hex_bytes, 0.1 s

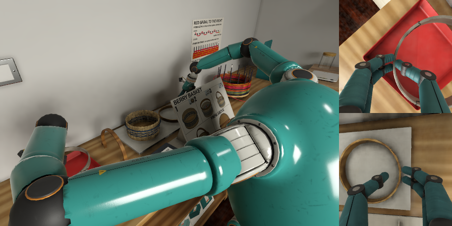R 84 531 1091, -28 95 11, 66 11 74, 26, tips 0 -22 145, 12 21 147, -12 21 147. L -391 502 416, -33 95 0, -6 -2 100, 0, tips 0 6 142, 12 -9 145, -12 -10 145. Base. Camera 609, 0 50 87, 100 0 0

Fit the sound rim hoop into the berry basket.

800800800800800800CAD8008008008008008008008008007FA7D785B8037FD7F3FF5800800800800800800800800800800800800
